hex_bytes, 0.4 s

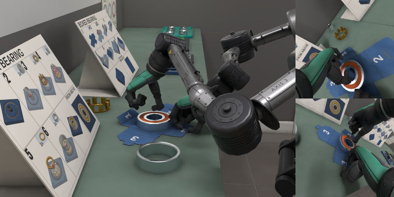R 103 430 959, -9 99 7, -80 -11 59, 6, tips 17 32 105, 18 62 107, 6 43 74, -10 40 66, -21 39 60. L -8 389 1014, 10 99 -5, 88 -11 -46, 26, tips 16 -19 106, 16 -77 107, 6 -44 75, -10 -40 66, -21 -39 60. Base. Camera 426, 0 32 95, 100 1 0

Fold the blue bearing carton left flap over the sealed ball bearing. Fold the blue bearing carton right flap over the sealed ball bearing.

804843808800800800F1B8008008008008008008008008008008008008008008007FF8AC8E1800800800BE9800800800800800800800800800800800800800800800800800800
